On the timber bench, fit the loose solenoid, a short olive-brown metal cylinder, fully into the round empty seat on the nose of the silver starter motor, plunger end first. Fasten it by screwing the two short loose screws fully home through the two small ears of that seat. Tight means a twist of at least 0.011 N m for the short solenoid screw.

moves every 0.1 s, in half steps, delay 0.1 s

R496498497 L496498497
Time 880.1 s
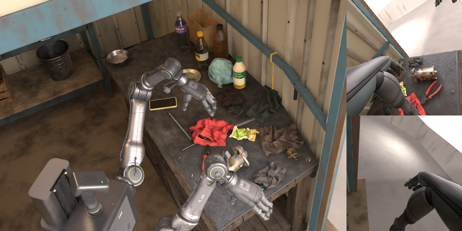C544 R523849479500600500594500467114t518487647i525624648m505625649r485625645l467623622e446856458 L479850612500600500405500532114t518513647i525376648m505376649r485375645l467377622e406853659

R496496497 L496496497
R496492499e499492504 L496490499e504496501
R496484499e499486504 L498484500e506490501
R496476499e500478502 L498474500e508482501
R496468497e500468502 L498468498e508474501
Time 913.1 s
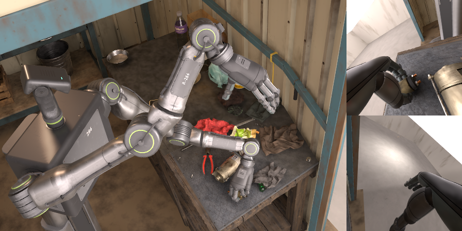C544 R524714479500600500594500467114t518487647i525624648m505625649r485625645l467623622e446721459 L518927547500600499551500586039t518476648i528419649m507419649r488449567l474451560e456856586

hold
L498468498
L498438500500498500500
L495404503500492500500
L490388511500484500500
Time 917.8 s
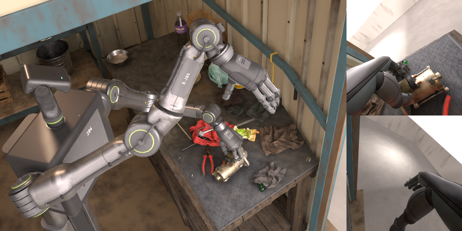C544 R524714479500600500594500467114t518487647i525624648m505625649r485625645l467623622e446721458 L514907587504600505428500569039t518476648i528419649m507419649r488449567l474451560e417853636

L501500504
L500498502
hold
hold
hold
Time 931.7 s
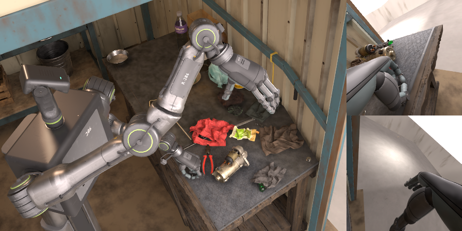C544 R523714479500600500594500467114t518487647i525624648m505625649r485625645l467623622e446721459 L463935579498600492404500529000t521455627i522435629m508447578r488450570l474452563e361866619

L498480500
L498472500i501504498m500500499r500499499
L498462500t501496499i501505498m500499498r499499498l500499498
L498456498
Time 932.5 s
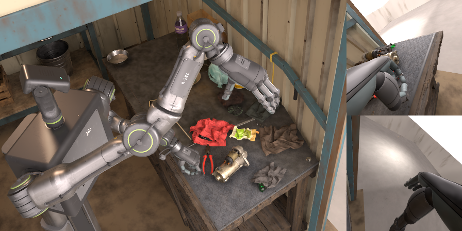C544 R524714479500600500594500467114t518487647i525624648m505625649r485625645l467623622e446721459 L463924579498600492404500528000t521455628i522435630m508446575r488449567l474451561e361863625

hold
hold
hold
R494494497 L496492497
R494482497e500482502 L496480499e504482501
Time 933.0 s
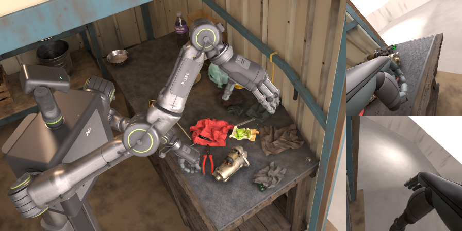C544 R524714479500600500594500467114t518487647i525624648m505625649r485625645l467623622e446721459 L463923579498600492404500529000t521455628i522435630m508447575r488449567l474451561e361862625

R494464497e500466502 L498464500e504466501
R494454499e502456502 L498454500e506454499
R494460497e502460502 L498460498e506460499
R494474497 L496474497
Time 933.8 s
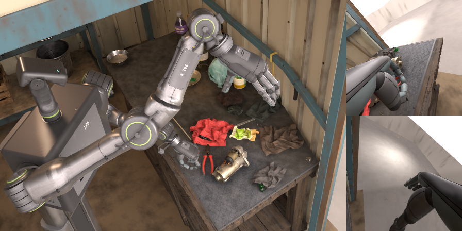C544 R524707479500600500594500467114t518487647i525624648m505625649r485625645l467623622e446713459 L463915579498600492404500529000t521455628i522435630m508447575r488449567l474451561e361855625

hold
hold
L518486491509502505500
L541474484519502511500
L568460476528504518500
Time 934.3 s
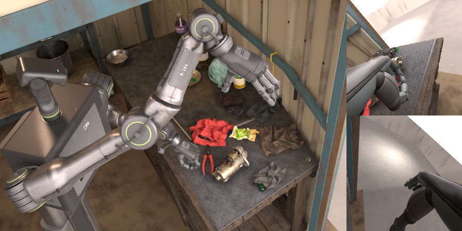C544 R523707479500600500594500467114t518487647i525624648m505625649r485625645l467623622e446714459 L464914579496600494404498529000t521455628i522435630m508447575r488449567l474451561e365857624

L585456473535506524500
L596456470538506528500
L598460470538508532500
L597464474537508534500
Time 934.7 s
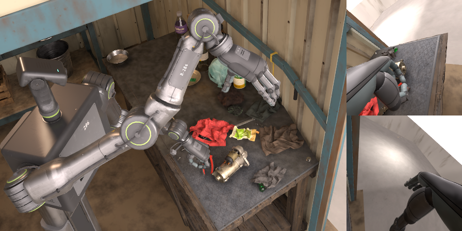C544 R524707479500600500594500467114t518487647i525624648m505625649r485625645l467623622e446714459 L477908576484598512406481530000t521455628i522435630m508447575r488449567l474451561e391864614

L594468478537508536500
L590472483535510538500
L587478487532510539500
L582484490530510539500
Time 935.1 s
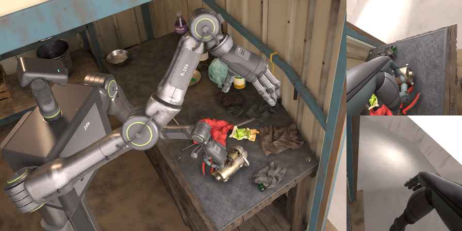C544 R524707479500600500594500467114t518487647i525624648m505625649r485625645l467623622e446714459 L492904574465588532414456528000t521455628i522435630m508447575r488449567l474451561e419864600

L580490496528510539500
L573494501528510541500
L570500507526512540500
L563504510522512540500
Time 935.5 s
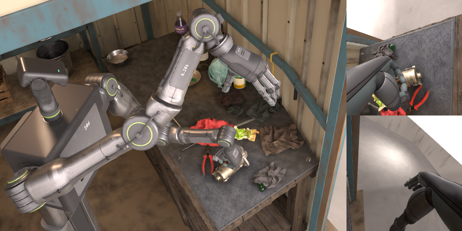C544 R524707479500600500594500467114t518487647i525624648m505625649r485625645l467623622e446714459 L505902575448571547429433523000t521455628i522435630m508447575r488449567l474451561e441858588

L557508511521510538500
L549512512517510535500
L543514513516508531500
L536516514512508526500
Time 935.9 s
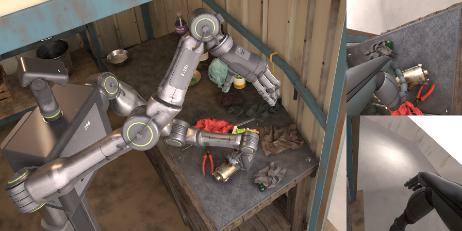C544 R524707479500600500594500467114t518487647i525624648m505625649r485625645l467623622e446714459 L514903577437552557448417518000t521455628i522435630m508447575r488449567l474451561e458848578

L530518513511508522500t501497499i501505496l501500499
L522520514509506520500
L510518516506504513500
L499516518
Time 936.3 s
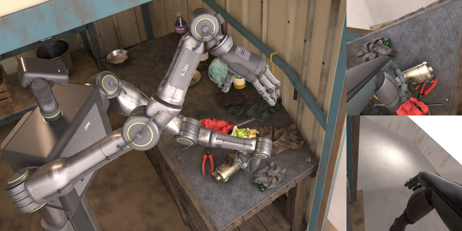C544 R524707479500600500594500467114t518487647i525624648m505625649r485625645l467623622e446714459 L519906580432538562461409514000t522455628i522435629m508447575r488449566l474451560e470838570

L494510515
hold
L493500503
hold
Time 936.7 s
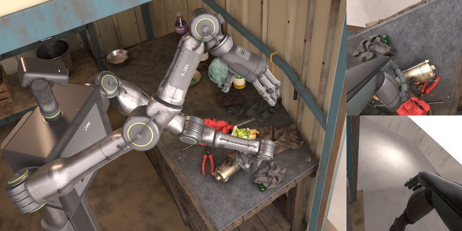C544 R524707479500600500594500467114t518487647i525624648m505625649r485625645l467623622e446714459 L519909582432537563463408514000t522455628i522435629m508447575r488449566l474451560e470838570

hold
hold
L498496500
L500496500
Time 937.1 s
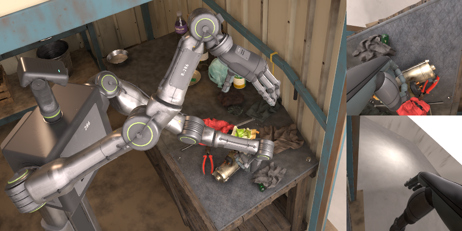C544 R524707479500600500594500467114t518487647i525624648m505625649r485625645l467623622e446714459 L519909582432537563462408514000t522455628i522435629m508447575r488449566l474451560e470838570

L502496502
L502498500
L500498500
hold
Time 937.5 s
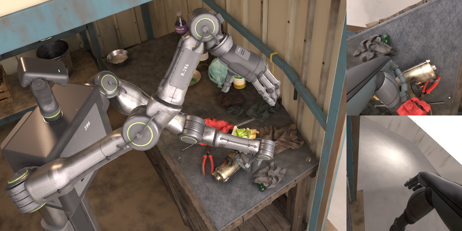C544 R524707479500600500594500467114t518487647i525624648m505625649r485625645l467623622e446714459 L520909583432537563462408514000t522455628i522435629m508447575r488449566l474451560e471836570

hold
hold
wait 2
L494494501
hold
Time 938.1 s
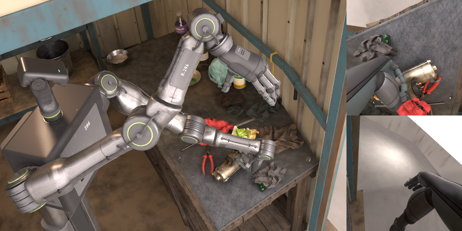C544 R524707479500600500594500467114t518487647i525624648m505625649r485625645l467623622e446714459 L520909582432537563462408514000t522455628i522435629m508447575r488449566l474451560e471836570

hold
hold
L492494501
L490494502
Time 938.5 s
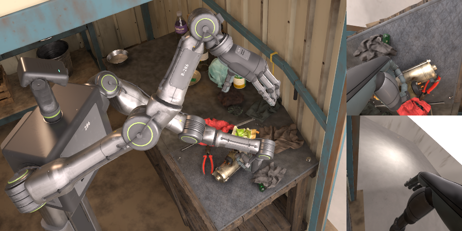C544 R524707479500600500594500467114t518487647i525624648m505625649r485625645l467623622e446714459 L520909583432537563462408514000t522455628i522435629m508447575r488449566l474451560e471836570

L489494504
L489494506
L489494506
L491494507
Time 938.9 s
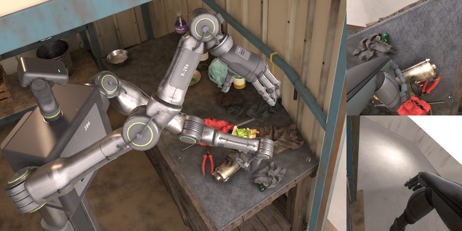C544 R524707479500600500594500467114t518487647i525624648m505625649r485625645l467623622e446714459 L519908584432538563462408514000t522455628i522435629m508447575r488449566l474451560e469838572

L493494505
hold
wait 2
L496498501
hold
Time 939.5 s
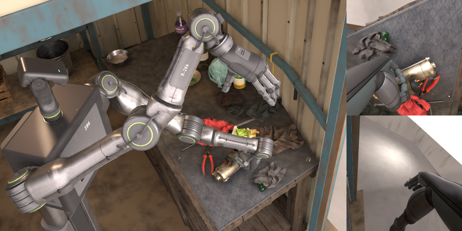C544 R524707479500600500594500467114t518487647i525624648m505625649r485625645l467623622e446714459 L519908584432537563462408514000t522455628i522435629m508447575r488449566l474451560e469839572

L498498502
L498498502
hold
hold
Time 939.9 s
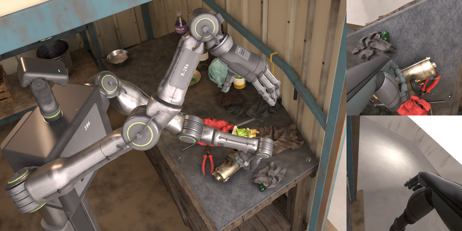C544 R524707479500600500594500467114t518487647i525624648m505625649r485625645l467623622e446714459 L519909585432537563462408514000t522455628i522435629m508447575r488449566l474451560e469838572

hold
L496498499
L496500501
hold
L496498499t499496499i501505497
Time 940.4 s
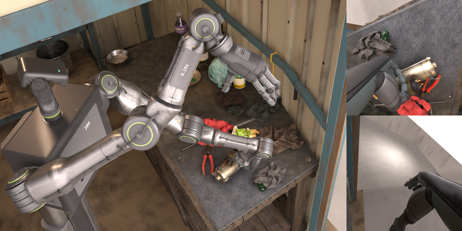C544 R524707479500600500594500467114t518487647i525624648m505625649r485625645l467623622e446714459 L519909585432537563462408514000t522455628i522435629m508447575r488449566l474451560e469838572

hold
hold
hold
L496496499
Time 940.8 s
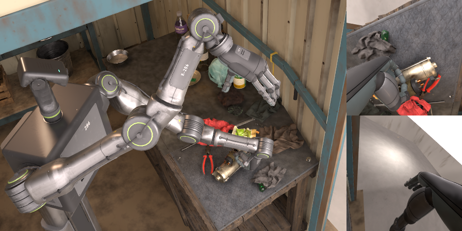C544 R524707479500600500594500467114t518487647i525624648m505625649r485625645l467623622e446714459 L519909585432537563462408514000t521455628i522435630m508447575r488449566l474451560e469838572

hold
L496496501
L498496502
hold
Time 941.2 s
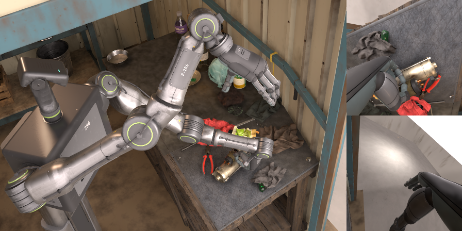C544 R524707479500600500594500467114t518487647i525624648m505625649r485625645l467623622e446714459 L519909585432537563462408514000t521455628i522435630m508447575r488449566l474451560e469838572

hold
hold
hold
hold
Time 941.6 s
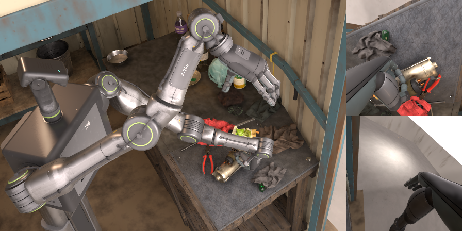C544 R524707479500600500594500467114t518487647i525624648m505625649r485625645l467623622e446714459 L519909585432537563462408514000t521455628i522435630m508447575r488449566l474451560e470838572

hold
L494496501
L494494501
L492494501
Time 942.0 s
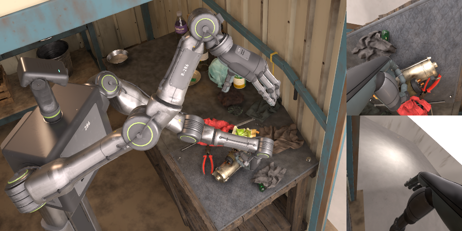C544 R524707479500600500594500467114t518487647i525624648m505625649r485625645l467623622e446714459 L519909586432537563462408514000t521455628i522435630m508447575r488449566l474451560e469838572

hold
hold
hold
hold
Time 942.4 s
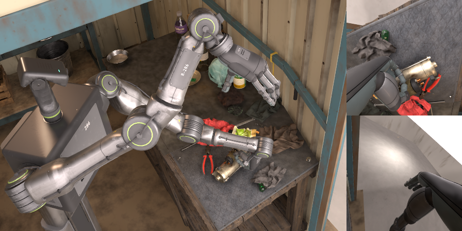C544 R524707479500600500594500467114t518487647i525624648m505625649r485625645l467623622e446714459 L519909586432537563462408514000t521455628i522435630m508447575r488449566l474451560e469838573

hold
hold
L496496499500496500500
L496496499500494500500
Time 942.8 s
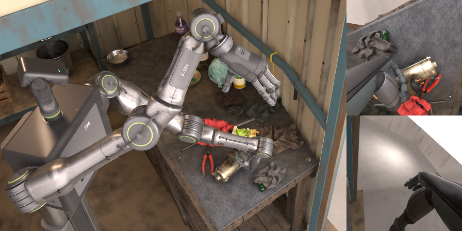C544 R524707479500600500594500467114t518487647i525624648m505625649r485625645l467623622e446714459 L519909586432537563462408514000t521455628i522435630m508447575r488449566l474451560e469838573

L496496499500490500500
L496496499500488500500
L496496497500488500500
L498496498500490500500
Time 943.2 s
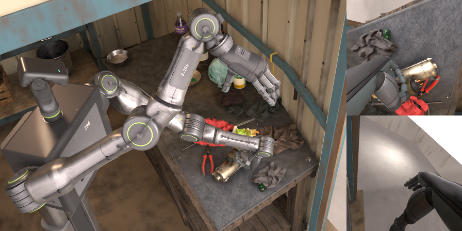C544 R524707479500600500594500467114t518487647i525624648m505625649r485625645l467623622e446714459 L519909585428537559462408511000t521455628i522435630m508447575r488449566l474451560e472835572

L496496497500492500500
hold
hold
L494496499
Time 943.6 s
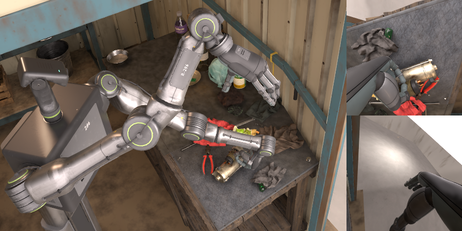C544 R524707479500600500594500467114t518487647i525624648m505625649r485625645l467623622e446714459 L519909585426537556462408510000t521455628i522435630m508447575r488449566l474451560e473834572

hold
hold
L496496501
hold
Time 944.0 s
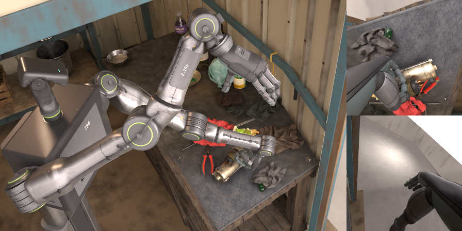C544 R524707479500600500594500467114t518487647i525624648m505625649r485625645l467623622e446714459 L519909585426537556462408510000t521455628i522435630m508447575r488449566l474451560e473833572

L498494502
L498494502
hold
hold
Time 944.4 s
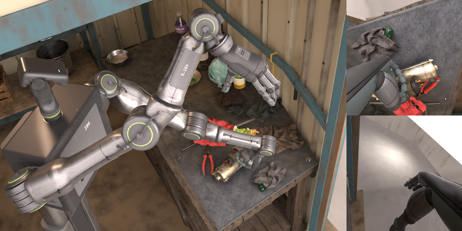C544 R524707479500600500594500467114t518487647i525624648m505625649r485625645l467623622e446714459 L519909586426537556462408510000t521455628i522435630m508447575r488449566l474451560e474833571

hold
hold
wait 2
L495496495
hold
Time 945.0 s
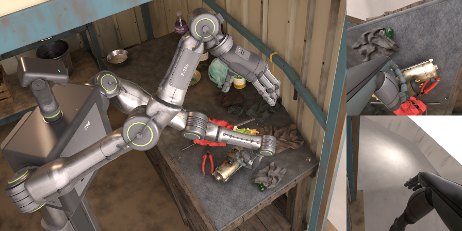C544 R524707479500600500594500467114t518487647i525624648m505625649r485625645l467623622e446714459 L520909586426537556462408510000t521455628i522435630m508447575r488449566l474451560e474833571

L497496493t501496498i501504498
L499496494
L499496492
hold
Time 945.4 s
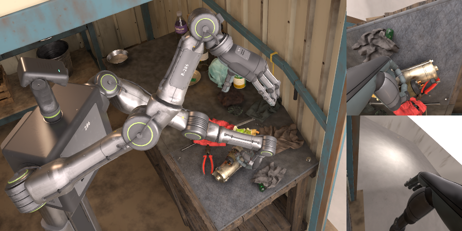C544 R524707479500600500594500467114t518487647i525624648m505625649r485625645l467623622e446714459 L520910585426537556462408510000t521455628i523435630m508447575r488449566l474451560e476831570

hold
hold
hold
hold
hold
